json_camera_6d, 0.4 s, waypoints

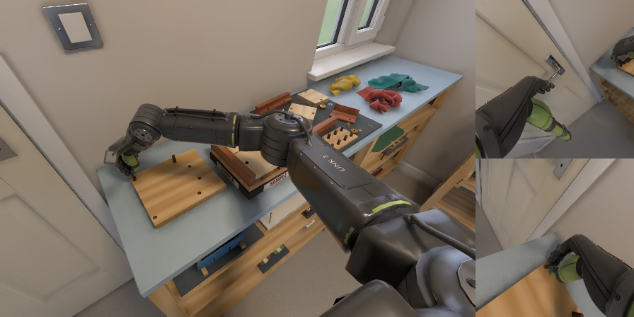R -307 37 623, -6 70 71, -92 -31 23, 3, tips 15 38 124, 24 55 125, 6 56 125, -10 41 60, -21 40 55. L -498 19 263, 0 73 69, 45 61 -65, 96, tips 15 12 123, 21 -106 124, 4 -106 125, -13 -107 122, -28 -104 102. Base. Camera 513, 0 -73 -69
{"right": {"position": [-0.307, 0.037, 0.623], "rotation": [-0.382, 0.639, -0.668, -0.922, -0.311, 0.230], "gripper": 0.003, "thumb": [0.015, 0.038, 0.124], "index": [0.024, 0.055, 0.125], "middle": [0.006, 0.056, 0.125], "ring": [-0.010, 0.041, 0.060], "little": [-0.021, 0.040, 0.055]}, "left": {"position": [-0.498, 0.019, 0.263], "rotation": [0.893, -0.307, 0.329, 0.450, 0.613, -0.649], "gripper": 0.096, "thumb": [0.015, 0.012, 0.123], "index": [0.021, -0.106, 0.124], "middle": [0.004, -0.106, 0.125], "ring": [-0.013, -0.107, 0.122], "little": [-0.028, -0.104, 0.102]}, "base": [0.000, 0.000, 0.000]}

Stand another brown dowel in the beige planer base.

{"right": {"position": [-0.309, 0.045, 0.629], "rotation": [-0.382, 0.633, -0.674, -0.922, -0.307, 0.234], "gripper": 0.001, "thumb": [0.016, 0.041, 0.123], "index": [0.023, 0.054, 0.125], "middle": [0.006, 0.056, 0.124], "ring": [-0.010, 0.041, 0.061], "little": [-0.021, 0.040, 0.054]}, "left": {"position": [-0.498, 0.019, 0.263], "rotation": [0.893, -0.307, 0.330, 0.450, 0.614, -0.648], "gripper": 0.096, "thumb": [0.015, 0.012, 0.123], "index": [0.021, -0.106, 0.124], "middle": [0.004, -0.106, 0.125], "ring": [-0.013, -0.107, 0.122], "little": [-0.028, -0.104, 0.102]}, "base": [0.000, 0.000, 0.000]}
